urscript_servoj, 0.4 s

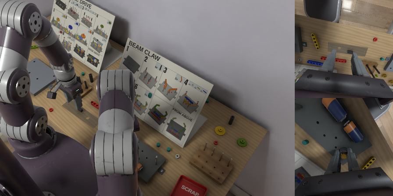R joints -42 25 45 88 -1 22 -17, 330 53 50, 0 0 -100, -87 50 0, 22. L joints 26 4 37 122 0 18 -26, 289 299 132, -1 -1 -100, 0 100 -1, 45. Torso joints 646. Base. Camera -68 -377 1029, 49 40 -78, 64 -77 0
servoj([-0.7343, 0.4383, 0.7931, 1.5297, -0.0092, 0.3807, -0.3026]) # right
rq_move(194) # right
servoj([0.4488, 0.0645, 0.6526, 2.1207, 0.0007, 0.3130, -0.4467]) # left
rq_move(133) # left
set_torso([0.646])
set_base([0.000, 0.000, 0.0000])

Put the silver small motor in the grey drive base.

servoj([-0.7337, 0.4670, 0.7998, 1.5116, -0.0061, 0.3646, -0.3063]) # right
rq_move(255) # right
